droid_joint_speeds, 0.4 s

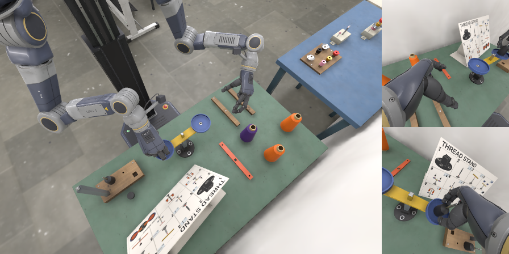R joints 44 26 -85 108 0 -84 55, 450 -79 204, 0 7 -100, 99 -11 -1, 39, tips 14 20 124, 24 73 125, 6 74 125, -10 40 66, -22 40 59. L joints 53 21 -21 81 58 -93 -28, 454 274 203, -16 -59 -79, -96 26 0, 96, tips 15 11 124, 24 -103 125, 6 -104 125, -10 -40 66, -22 -39 60. Torso joints 691. Base. Camera 699 -112 900, -33 23 -92, 61 79 -1

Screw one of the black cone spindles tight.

[0.53, 0.74, -0.36, -0.19, 1.86, 1.07, -2.08, 0.59, 0.000, 0.000, 0.000, 0.000, 0.000, 0.000, 0.000, 0.000, 0.000, 0.000, 0.000, 0.000, 0.000, -0.003, 0.003, 0.00, 0.00, 0.00, 0.00, 0.00, 0.00, -0.01, 0.00, 0.000, 0.000, 0.000, 0.000, 0.000, 0.000, 0.000, 0.000, 0.000, 0.000, 0.000, 0.000, 0.000, 0.000, 0.000, 0.002, 0.000, 0.000, 0.000]
